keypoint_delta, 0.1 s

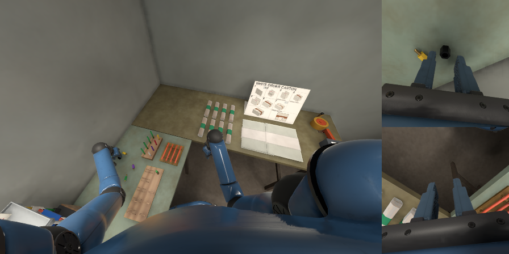R 118 756 332, 0 100 0, -83 0 -56, 28. L -526 857 367, -11 97 22, -92 -2 -39, 33. Base. Camera 901, 0 81 59, 100 0 0

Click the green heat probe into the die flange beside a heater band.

R500500500 L489487520520505482518505457 B500500500
